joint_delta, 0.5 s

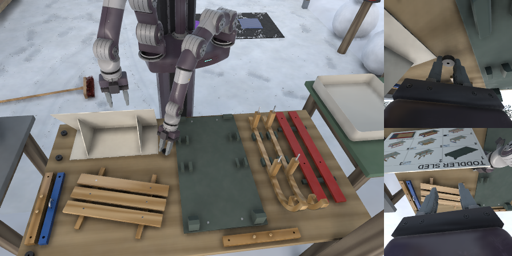R joints 37 12 15 107 0 45 -28, 347 -403 345, 0 0 -100, 15 99 0, 50. L joints -52 71 24 57 -1 3 -2, 401 -252 32, 26 -33 -91, 82 57 2, 29. Torso joints 794. Base. Camera 1108 -426 994, -61 27 -74, 37 93 3

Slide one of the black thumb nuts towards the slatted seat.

R501499500501500500499500 L547678364299595656372471 B500500500
